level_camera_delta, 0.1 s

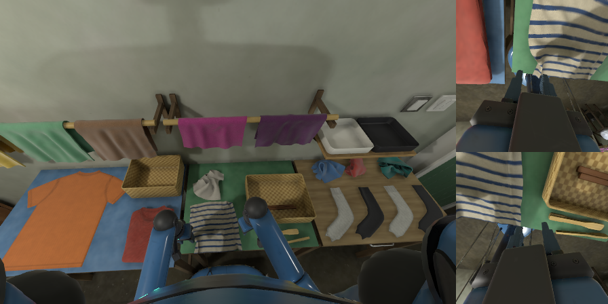R 91 790 209, 0 100 -2, 90 1 43, 40. L -175 821 172, 14 99 -4, 99 -14 6, 39. Base. Head -3 52. Camera 1684, 0 78 62, 100 0 0

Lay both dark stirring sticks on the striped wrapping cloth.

R517491513502486500500 L494495504500500498497 B500500500
